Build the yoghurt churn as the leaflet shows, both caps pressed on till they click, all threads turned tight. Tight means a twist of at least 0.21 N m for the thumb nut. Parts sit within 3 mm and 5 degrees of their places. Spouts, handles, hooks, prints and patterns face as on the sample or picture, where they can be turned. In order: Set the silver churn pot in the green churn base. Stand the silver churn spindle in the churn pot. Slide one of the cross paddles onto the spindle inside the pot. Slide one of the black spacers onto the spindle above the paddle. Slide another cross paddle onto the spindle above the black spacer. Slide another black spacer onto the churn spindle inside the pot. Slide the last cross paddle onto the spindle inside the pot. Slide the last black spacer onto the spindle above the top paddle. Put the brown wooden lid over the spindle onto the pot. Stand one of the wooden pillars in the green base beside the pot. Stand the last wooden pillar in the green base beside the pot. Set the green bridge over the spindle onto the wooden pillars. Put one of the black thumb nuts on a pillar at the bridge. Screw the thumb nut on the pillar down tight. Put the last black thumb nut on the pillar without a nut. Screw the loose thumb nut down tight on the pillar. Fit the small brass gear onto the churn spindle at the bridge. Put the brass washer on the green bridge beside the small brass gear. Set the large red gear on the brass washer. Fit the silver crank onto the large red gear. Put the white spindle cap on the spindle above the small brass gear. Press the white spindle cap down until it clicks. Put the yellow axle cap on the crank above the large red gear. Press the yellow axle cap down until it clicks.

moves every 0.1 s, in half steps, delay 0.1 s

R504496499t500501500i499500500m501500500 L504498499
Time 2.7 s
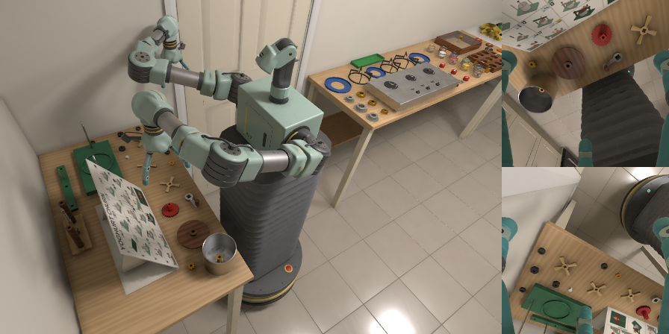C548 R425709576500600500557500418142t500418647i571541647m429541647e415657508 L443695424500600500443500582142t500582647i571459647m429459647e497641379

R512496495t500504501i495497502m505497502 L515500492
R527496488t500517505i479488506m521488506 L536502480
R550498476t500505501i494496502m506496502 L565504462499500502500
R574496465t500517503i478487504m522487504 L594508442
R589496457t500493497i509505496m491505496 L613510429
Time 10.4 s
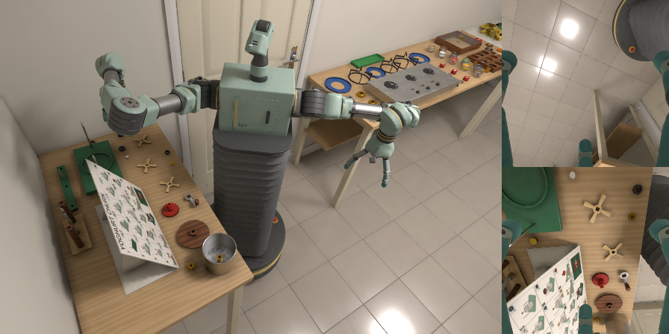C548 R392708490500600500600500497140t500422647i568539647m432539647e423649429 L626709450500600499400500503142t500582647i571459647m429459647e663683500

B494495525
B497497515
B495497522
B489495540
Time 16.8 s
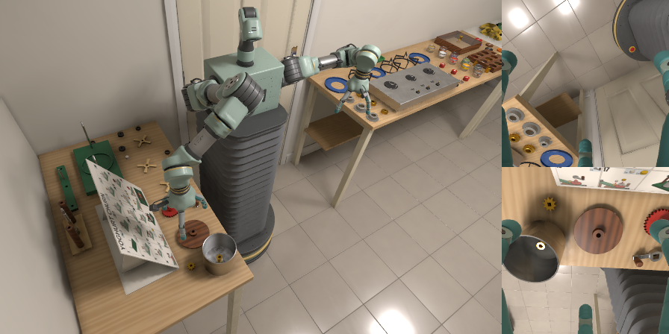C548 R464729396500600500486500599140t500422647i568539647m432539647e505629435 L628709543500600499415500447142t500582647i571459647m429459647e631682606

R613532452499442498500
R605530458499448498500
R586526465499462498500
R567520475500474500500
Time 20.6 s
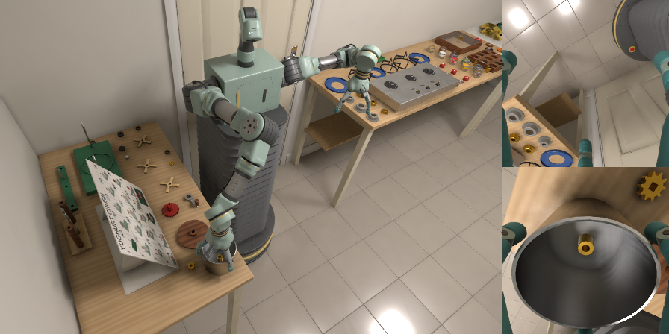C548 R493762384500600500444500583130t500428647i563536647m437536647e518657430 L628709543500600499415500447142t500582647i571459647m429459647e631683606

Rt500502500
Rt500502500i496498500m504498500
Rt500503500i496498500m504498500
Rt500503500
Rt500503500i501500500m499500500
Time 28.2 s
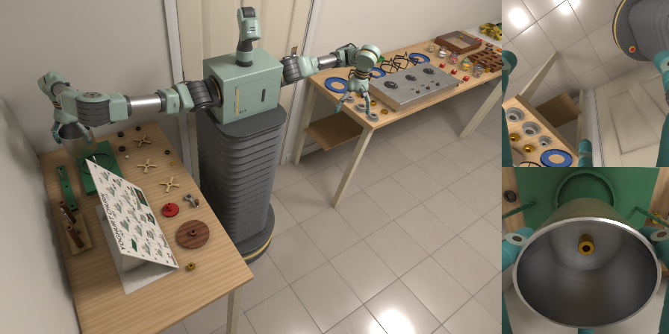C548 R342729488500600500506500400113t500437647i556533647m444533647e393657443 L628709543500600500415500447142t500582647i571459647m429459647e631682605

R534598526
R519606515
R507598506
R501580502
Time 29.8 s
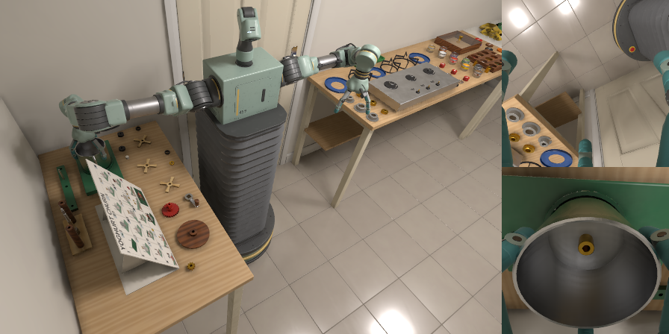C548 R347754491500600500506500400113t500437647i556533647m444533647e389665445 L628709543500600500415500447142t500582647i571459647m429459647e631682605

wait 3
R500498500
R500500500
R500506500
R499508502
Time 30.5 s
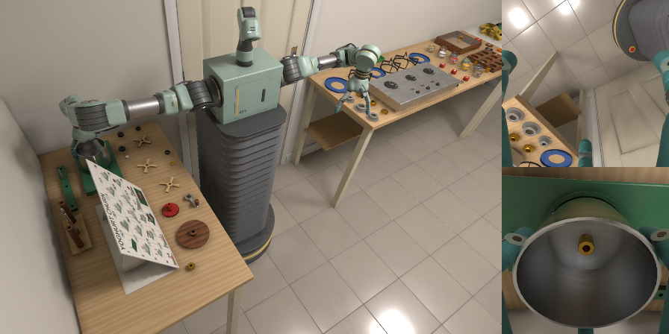C548 R347754491500600500506500400113t500437647i556533647m444533647e389665445 L628709543500600500415500447142t500582647i571459647m429459647e631682605

R501512502
R501510502
R501508502
hold
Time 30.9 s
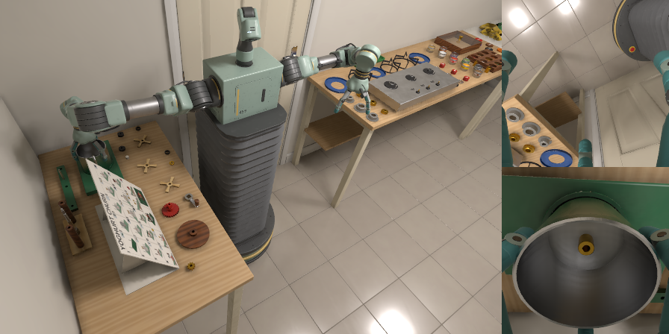C548 R347756491500600500506500400113t500437647i556533647m444533647e389666445 L628709543500600500415500447142t500582647i571459647m429459647e631682605

R499496502
hold
hold
hold
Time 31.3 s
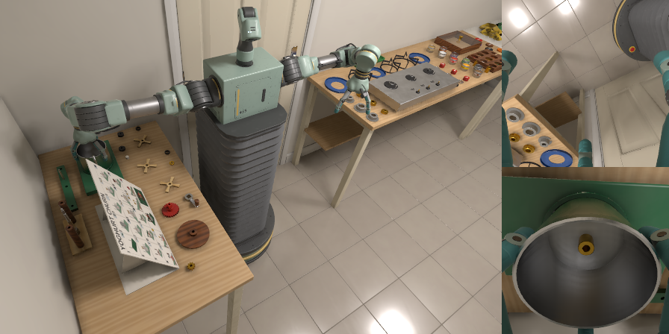C548 R347756492500600500506500400113t500437647i556533647m444533647e389666445 L628709543500600500415500447142t500582647i571459647m429459647e631682605

R499496502
hold
R501498502t500524500i467481498m532481498
R501498502500498500500t500506500i492496501m508495501
Rt500499500i501500500m499500500
R499498502t500498500i502501500m498501500
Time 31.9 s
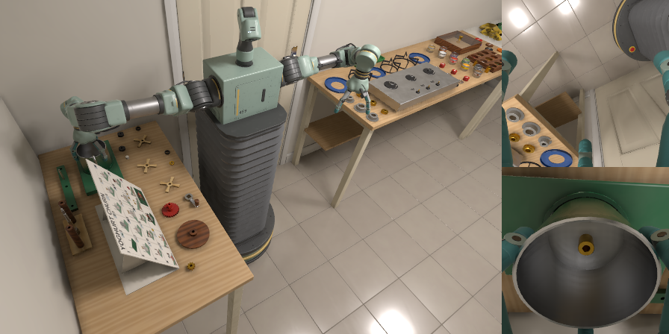C548 R347756492500600500506500400115t500436647i557533647m443533647e389666445 L628709543500600500415500447142t500582647i571459647m429459647e631682605

Rt500497500i503501500m498502500
Rt500494500i504502500m496503500
Rt500488500i510506500m491505500
Rt500490500i507504500m493504500
Rt500495500
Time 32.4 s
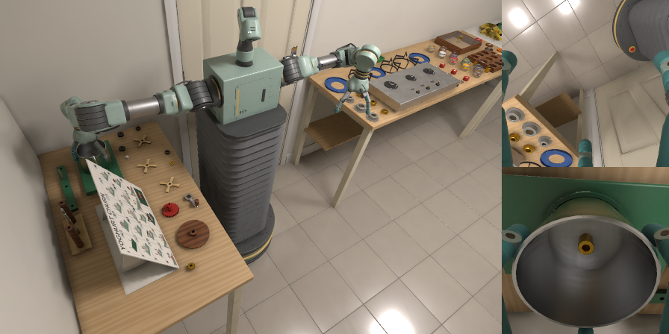C548 R347756491500600500506500400128t500428647i563536647m438536647e389666445 L628709543500600500415500447142t500582647i571459647m429459647e631682605

Rm499500500
hold
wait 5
R499494502
R499480502
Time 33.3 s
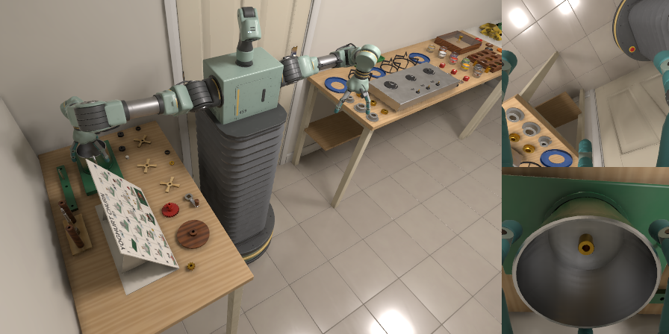C548 R347756492500600500506500400138t500423647i567539647m433538647e389666445 L628709543500600500415500447142t500582647i571459647m429459647e631682605

R499462502
R499438502
R499426502
R499430502
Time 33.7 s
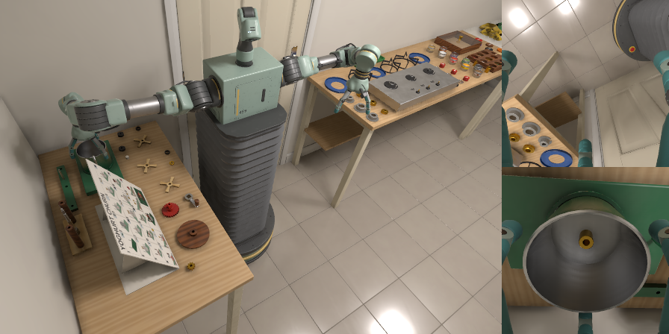C548 R347750492500600500506500400138t500423647i567539647m433538647e390664444 L628709543500600500415500447142t500582647i571459647m429459647e631682605

R501446502
hold
R499486502
hold
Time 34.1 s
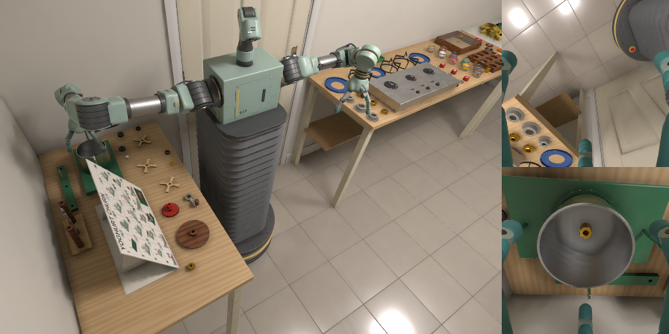C548 R347742492500600500506500400138t500423647i567539647m433538647e392661443 L628709543500600500415500447142t500582647i571459647m429459647e631682605

R498498501
hold
Rt500502500i499500500m501499500
R500484500500498500500t500510500i492495500m508495500
R501464498500492500500t500512500i490494500m510494500
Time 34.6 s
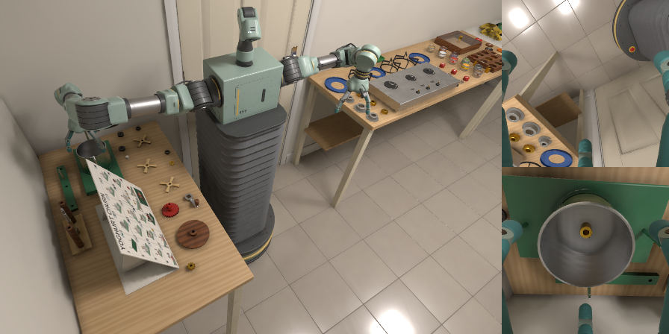C548 R347742492500600500506500400138t500423647i567539647m434538647e392661443 L628709543500600500415500447142t500582647i571459647m429459647e631682605

R501434488500484500500t500510500i490495500m510495500
R504410478500476500500t500506500i491495500m509495500
R504396464500472500500t500504500i490495500m510495500
R507398452500470500500t500504500i491494500m509494500
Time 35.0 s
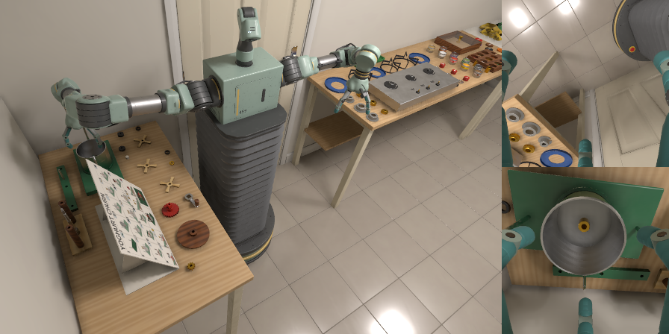C548 R347734490500600500513500401113t500436647i556532647m445532647e394657441 L628709543500600500415500447142t500582647i571459647m429459647e631682605

R508406434500468500500t500506500i491494500m509494500
R508414417498468499500t500507500i490494500m510494500
R509418407498466499500t500508500i490494500m510494500
R510420401498466499500t500508500i490495500m510494500
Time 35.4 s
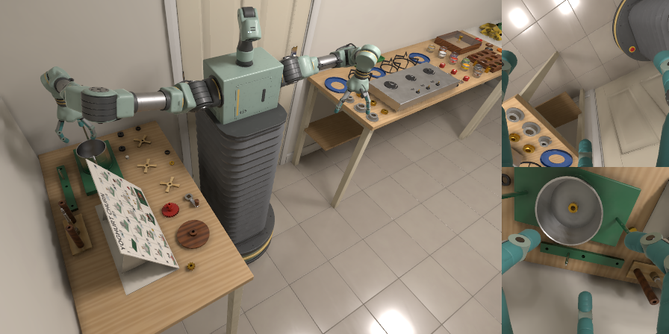C548 R348718480500600500531501405091t500442647i545526647m456525647e402647437 L628709543500600500415500447142t500582647i571459647m429459647e631682605

R511428399500468500500t500508500i490494500m511494500
R511438399500468500500t500508500i490495500m509495500
R512458395500470500500t500511500i495497500m505497500
R511476391500468500500t500512500i496498500m504498500
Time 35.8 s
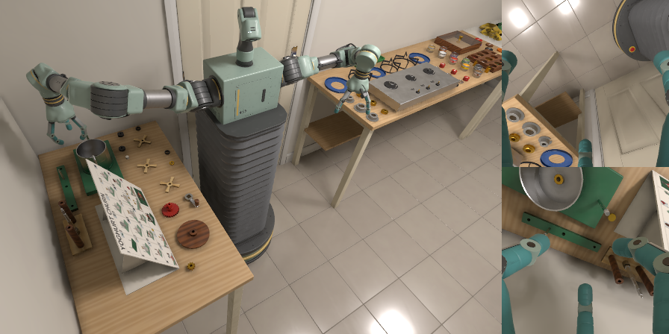C548 R350706463500600500548500412067t500452647i533519647m467519647e412639433 L628709543500600500415500447142t500582647i571459647m429459647e631682605

R511490383500468500500i498499499m502499499e544492477
R511498377500468500500t500509497i485491495m514492495
R512502373498466499500t500504500i499499500m501500500
R514502371498466499500t500510497i489494496m511494496
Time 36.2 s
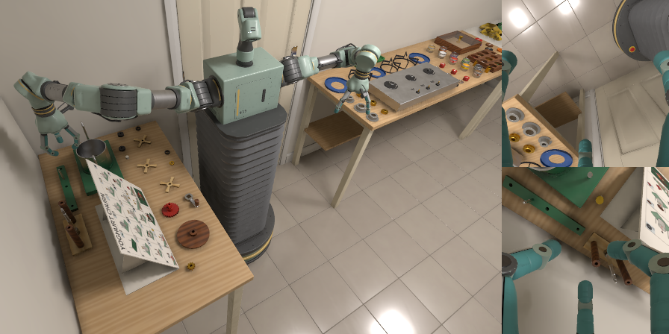C548 R352703444500600501563501422051t500464647i528516646m473516646e420637429 L628709543500600500415500447142t500582647i571459647m429459647e631682605

R514504373498466499500t500500501i506504502m494504502
R513506375498468499500
R511518391498468499500
R510536409498470499500
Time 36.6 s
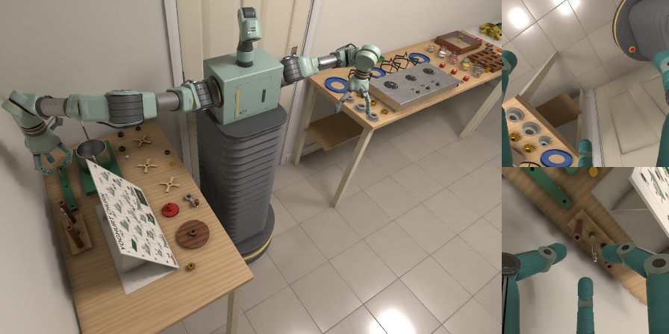C548 R354704423500600500576500435045t500468646i525515646m475515646e424640425 L628709543500600500415500447142t500582647i571459647m429459647e631682605

R508558432500472500500
R506574446500472500500
R503578457498478499500
R502568469498484499500
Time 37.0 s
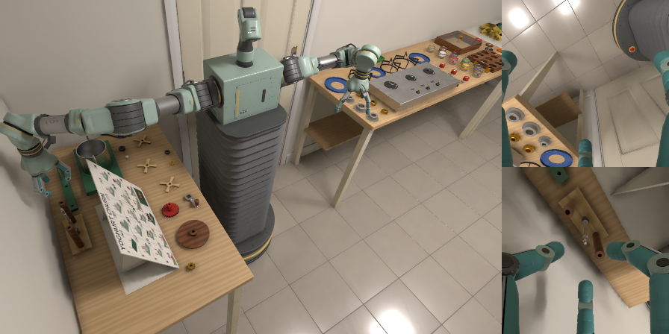C548 R356712409500600501586500449051t500467646i529517647m471517646e424646422 L628709543500600500415500447142t500582647i571459647m429459647e631682605

R501546480498492499500
hold
R501506498
hold
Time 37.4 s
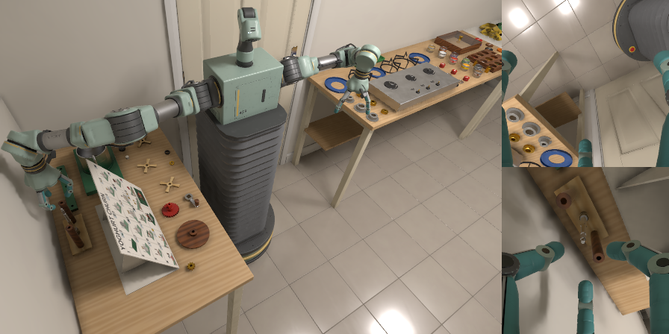C548 R356722405500600500589500455051t500467646i529517647m471517646e423651420 L628709543500600500415500447142t500582647i571459647m429459647e631682605

R501498504
hold
hold
R498518501t500505500i496497500m504497500
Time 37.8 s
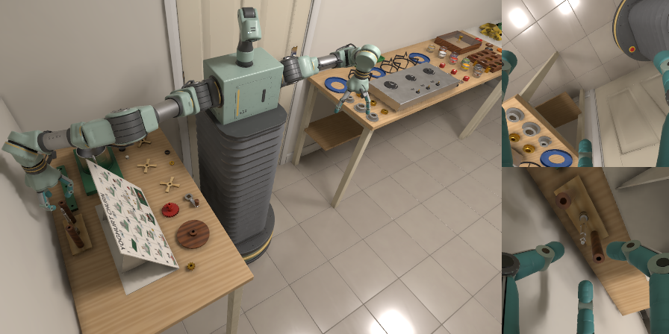C548 R356722405500600500589500455051t500467646i529517647m471517646e424652420 L628709543500600500415500447142t500582647i571459647m429459647e631682605

R496538501
R493564502i496497500
R493576502t500505500i496498500m504498500
R495584503t500504500i496498500m504498500
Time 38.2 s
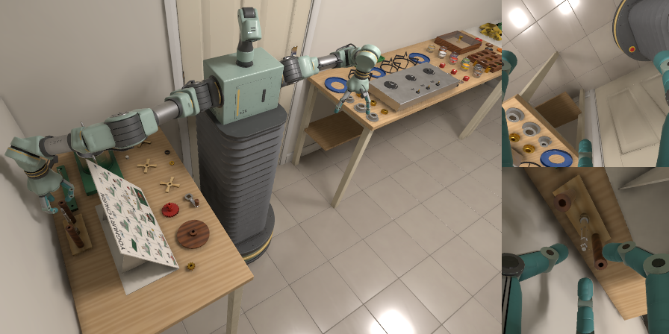C548 R356729405500600500589500455041t500471646i525514647m475514646e423655420 L628709543500600500415500447142t500582647i571459647m429459647e631682605

R499586504t500504500i496498500m504498500e493542494
R499574502t500504500i496498500m504498500e490534497
R501558502t500504500i496498500m504498500e495530496
R499538502t500504500i496498500m504498500e494522498
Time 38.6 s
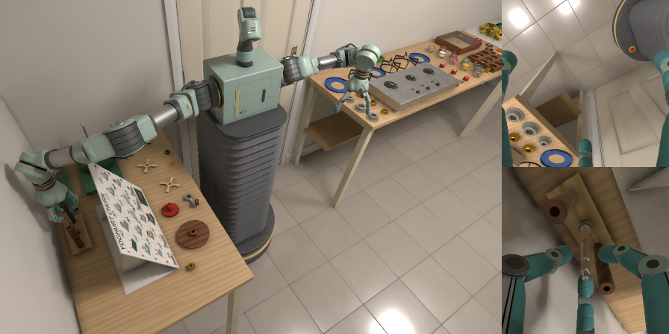C548 R355742405500600500589500455032t500477646i521512647m479512646e421662419 L628709543500600500415500447142t500582647i571459647m429459647e631682605

R501524502t500504500i496497500m504498500
Rt500504500i496497500m504498500
R499502502t500504500i496497500m504497500
Rt500504500i495498500m504497500
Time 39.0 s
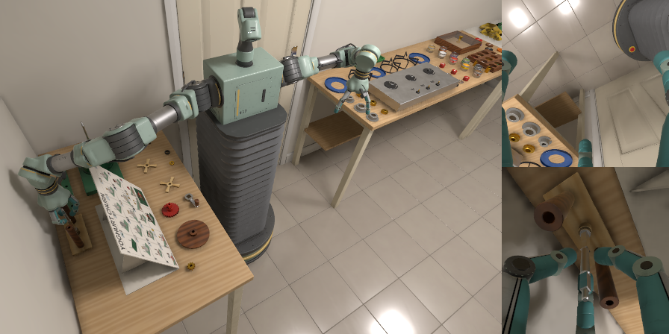C548 R355747405500600500589500455022t500481646i516509647m484510647e420665419 L628709543500600500415500447142t500582647i571459647m429459647e631682605

Rt500504500i495498500m504497500
Rt500504500i495498500m504498500
Rt500504500i495497500m505498500
Rt500504500i495497500m505498500
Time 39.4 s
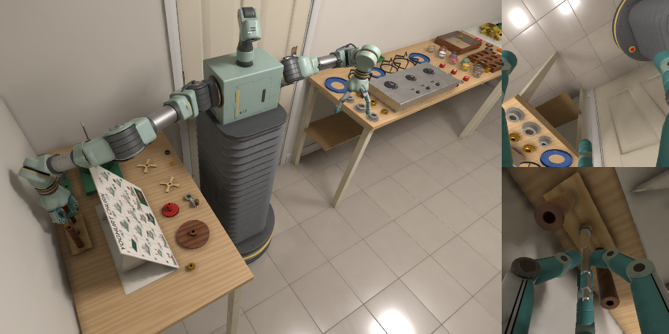C548 R355747405500600500589500455011t500486646i511507647m488507647e420665419 L628709543500600500415500447142t500582647i571459647m429459647e631682605

Rt500504500i495497500m505497500
Rt500502499i496497498m504498498
R501498502t500508495i488493492m512493492
Rt500515491i481489485m519489486
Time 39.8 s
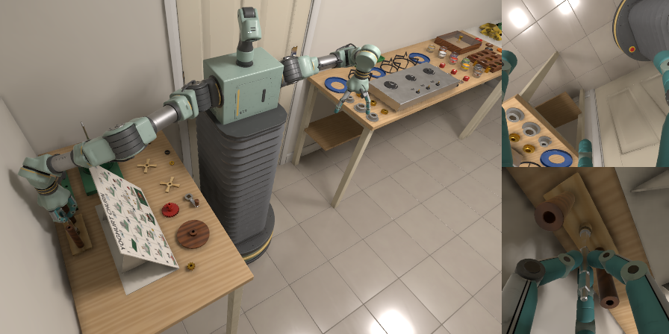C548 R355747405500600500589500455007t500488647i509505648m490506647e420665419 L628709543500600500415500447142t500582647i571459647m429459647e631682605

Rt500517490i479488484m521488485
R499484502
R499462502
R499430502500506500500
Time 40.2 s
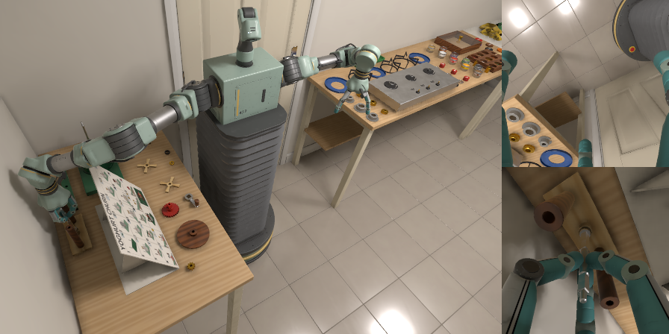C548 R355746405500600500589500455004t500489646i508504646m491505646e420665419 L628709543500600500415500447142t500582647i571459647m429459647e631682605

R501396504500518500500m519488486
R499374510500532500500
R499366518500542500500
R498370531500546500500
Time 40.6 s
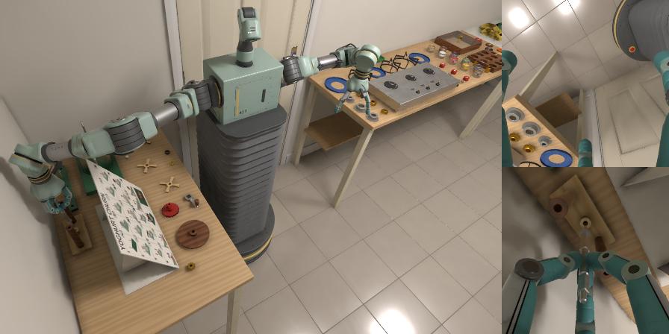C548 R355731405500600500584500446004t500489646i508504646m491505646e422658419 L628709543500600500415500447142t500582647i571459647m429459647e631682605

R496376545500548500500
R494394561500546500500
R489420578500544500500
R488452596500544500500
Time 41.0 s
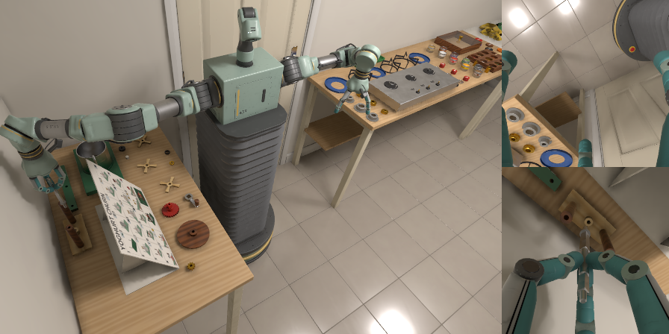C548 R355711412500600500567500426004t500489646i508504646m491505646e424649421 L628709543500600500415500447142t500582647i571459647m429459647e631682605

R486476614500546500500e488480513
R483492630500548500500e481488516
R483500638500550500500e472494517
R484504643501550498500e463500521
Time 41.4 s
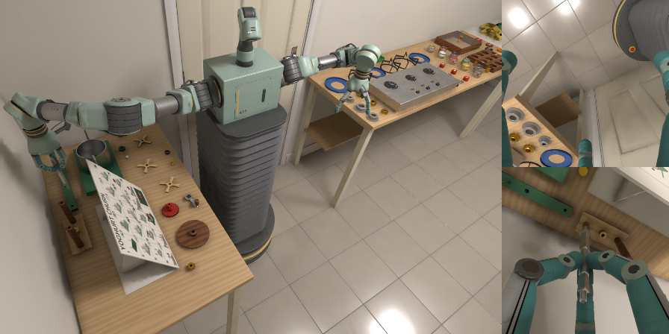C548 R352707430500600500546500411004t500489646i508504646m491505646e422645423 L628709543500600500415500447142t500582647i571459647m429459647e631682605

R484504643502550499500e456506523
R484504643502550501500e449508528
R482504642502550501500
R482504642500550500500
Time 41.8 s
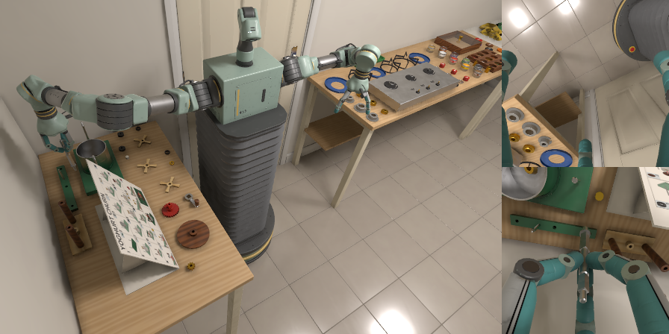C548 R350709453500600500519500402004t500489646i508504646m491505646e416645427 L628709543500600500415500447142t500582647i571459647m429459647e631682605

R484504643500550500500
R484506643500550500500
R484508641500550500500
R485518622500548500500
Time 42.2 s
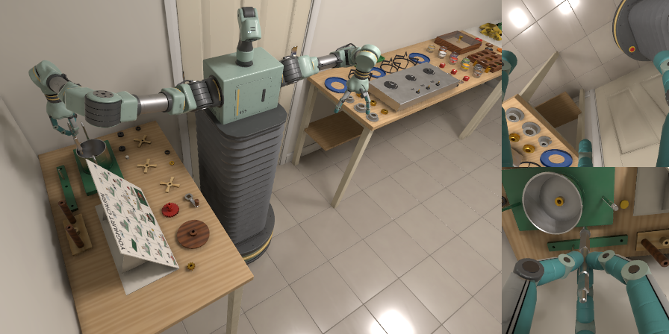C548 R347710476500600500490500400004t500489646i508504646m491505646e405649434 L628709543500600500415500447142t500582647i571459647m429459647e631682605

R489536592502544501500
R492560558502542501500
R496582530502540501500i481488486
R498590514500536500500
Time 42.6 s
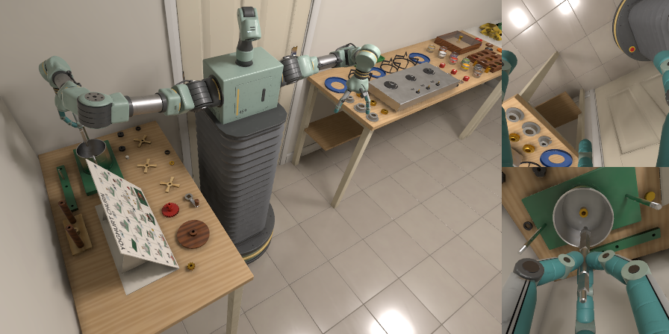C548 R345716491500600500466500406004t500489646i508504646m491505646e395656441 L628709543500600499415500447142t500582647i571459647m429459647e631682605

R501584504500526500500
R499562502500516500500
R499534502
R499512502
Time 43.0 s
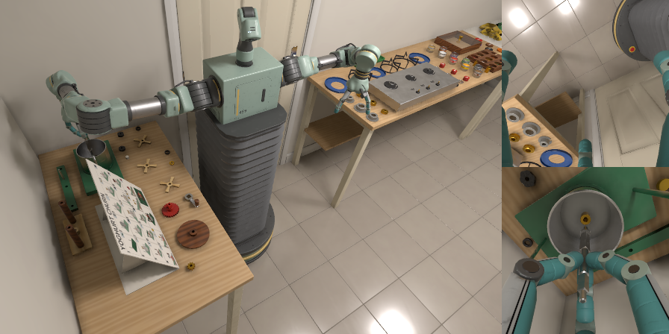C548 R345730491500600500452500412004t500489646i508504646m491505646e393662441 L628709543500600500415500447142t500582647i571459647m429459647e631682605

hold
hold
hold
R508514502500506500500
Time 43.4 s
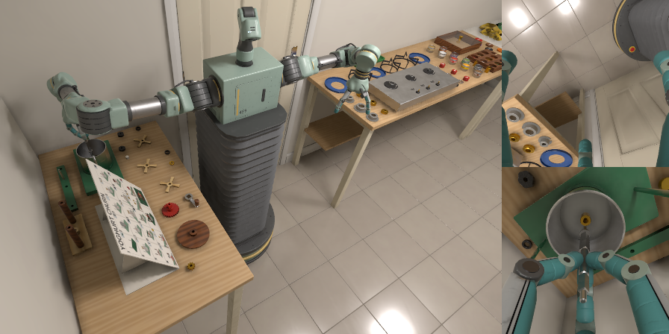C548 R345731491500600500452500412004t500489646i508504646m491505646e393663441 L628709543500600500415500447142t500582647i571459647m429459647e631682605

R514530502500512500500
R514532502500512500500
hold
R504504501
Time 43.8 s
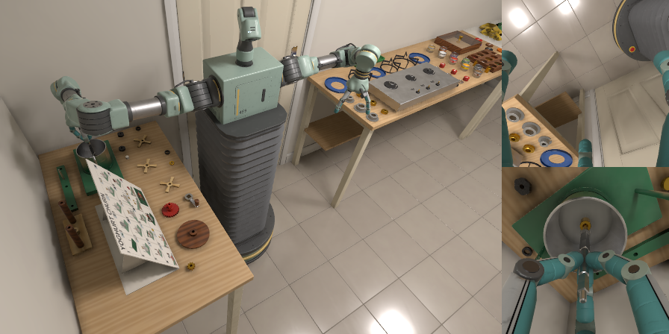C548 R347735491500600500447500415004t500489646i508504646m491505646e393663440 L628709543500600500415500447142t500582647i571459647m429459647e631682605

hold
hold
hold
R499498504
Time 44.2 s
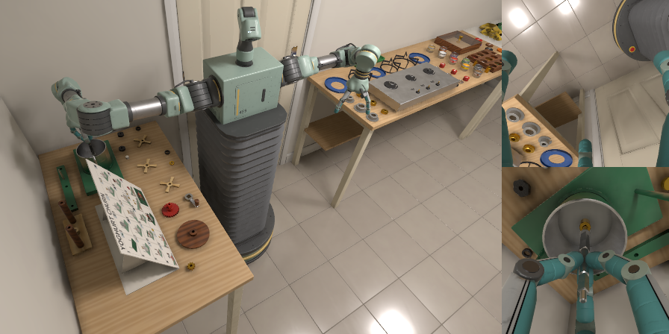C548 R347735491500600500447500415004t500489646i508504646m491505646e393663440 L628709543500600500415500447142t500582647i571459647m429459647e631682605

hold
R499502504
R499506504
R499510502
R499512502
R499514502
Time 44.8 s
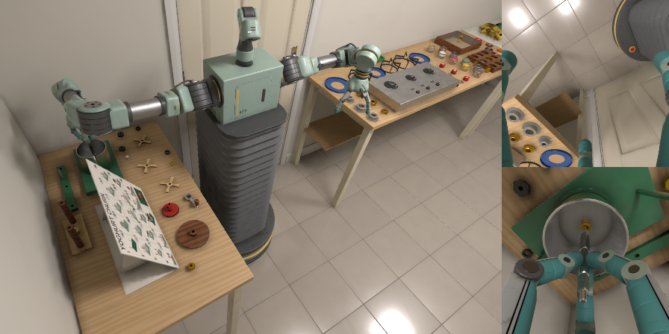C548 R347736491500600500447500415004t500489646i508504646m491505646e393664440 L628709543500600500415500447142t500582647i571459647m429459647e631682605

R499514502
R499512502
R499512502
R499512502
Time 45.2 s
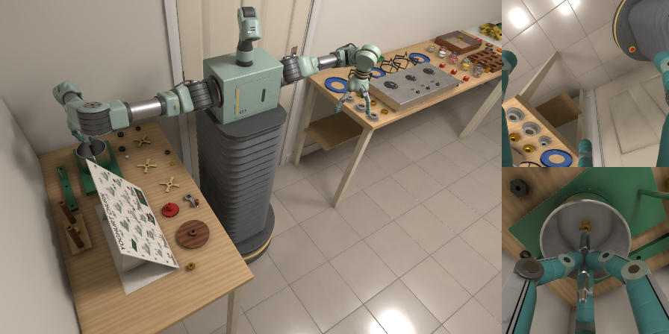C548 R347739491500600500447500415004t500489646i508504646m491505646e393664441 L628709543500600500415500447142t500582647i571459647m429459647e631682605

R499512502
R500512500
R500514500
R501514502
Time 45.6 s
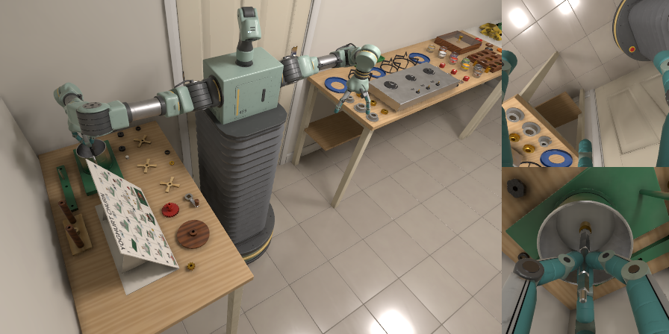C548 R347741491500600500447500415004t500489646i508504646m491505646e392665441 L628709543500600500415500447142t500582647i571459647m429459647e631682605

R501510502
hold
hold
hold
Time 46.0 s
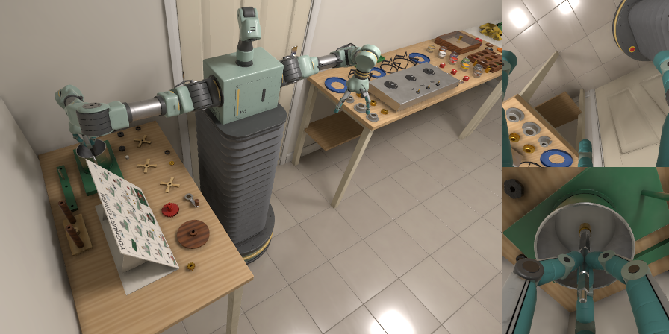C548 R347743491500600501447500415004t500489646i508504646m491505646e392665441 L628709543500600500415500447142t500582647i571459647m429459647e631682605

hold
Rt500511494i488492492m512491492
Rt500503499i497498499m503498499
Rt500499500i501501500m499501500
Rt500498500i502501500m498501500
Rt500496499i503502499m497502499
Rt500495500i506503500m495503500
Rt500485500i514508500m487507500
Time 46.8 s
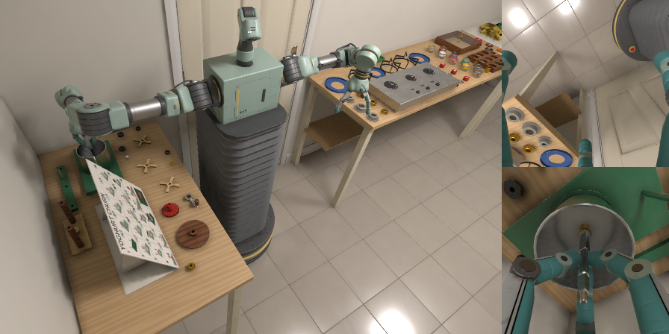C548 R347743491500600500447500415010t500485646i511506646m489506646e392665441 L628709543500600500415500447142t500582647i571459647m429459647e631682605

Rt500485501i516509501m485509501
Ri512507500
hold
Rt500498500
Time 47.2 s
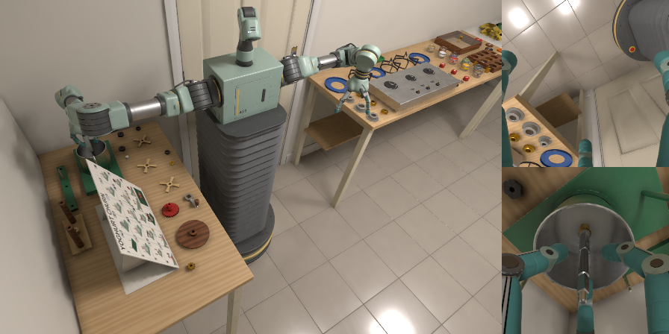C548 R347743491500600500447500415043t500470647i525514647m475515647e392665441 L628709543500600500415500447142t500582647i571459647m429459647e631682605

hold
hold
hold
R499492502
